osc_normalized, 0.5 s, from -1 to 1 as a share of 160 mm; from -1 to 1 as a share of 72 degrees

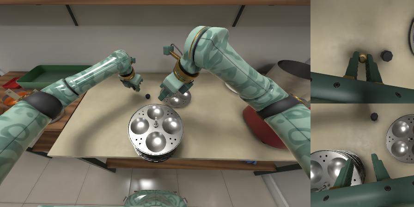R 486 -33 182, 23 34 -91, 78 -62 -4, 39. L 650 117 62, 28 -14 -95, -43 -90 1, 16. Base. Camera 197 1 468, 64 1 -77, 1 -100 0

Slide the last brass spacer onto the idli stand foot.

[0.433, -0.136, -0.192, -0.024, 0.027, -0.266, 0.28, 0.000, 0.000, 0.000, 0.000, 0.000, 0.000, 1.00, 0.000, 0.000, 0.000]
